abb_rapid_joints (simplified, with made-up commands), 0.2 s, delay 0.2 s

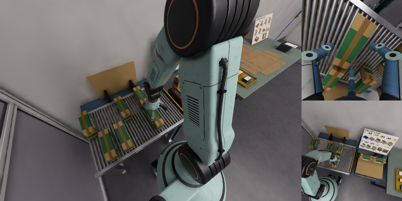R joints 3 17 137 -1 20 -91, 321 -18 126, 1 -1 -100, 2 100 -1, 97, tips 0 -56 147, 49 28 147, -49 28 146. Torso joints 306. Base. Head -31 55. Camera 32 173 748, 49 -30 -82, -52 -85 0
MoveAbsJ [2.8,16.5,137.2,-0.7,20.4,-91.1], v10, fine, tool0;
g_MoveTo 96.8;
Set_thumb [0.0,-56.2,146.8];
Set_index [48.6,28.5,146.5];
Set_middle [-49.3,27.9,146.5];
Set_torso [305.9];
Set_base [0.0,0.0,0.0];
Set_head [-31.3,54.9];

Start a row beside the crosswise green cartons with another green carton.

MoveAbsJ [1.7,16.7,137.5,0.3,20.0,-92.0], v30, fine, tool0;
g_MoveTo 96.9;
Set_thumb [0.0,-56.4,146.8];
Set_index [48.8,28.7,146.5];
Set_middle [-49.6,28.0,146.5];
Set_base [-0.1,-0.1,0.0];
